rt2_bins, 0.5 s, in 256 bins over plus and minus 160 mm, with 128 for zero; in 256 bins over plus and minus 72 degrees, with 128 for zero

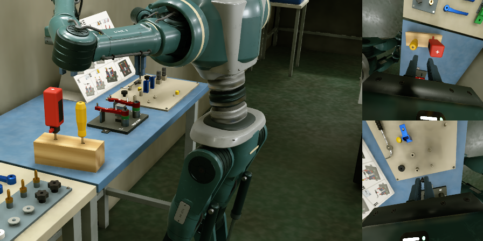R 434 -188 118, 0 0 -100, -99 -17 0, 9. L 314 328 276, 0 0 -100, 99 16 0, 25. Base. Camera -663 1384 734, 46 -80 -39, -86 -52 4

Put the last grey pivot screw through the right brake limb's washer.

0 84 204 128 128 128 128 254 128 128 128 128 128 128 197 128 128 128
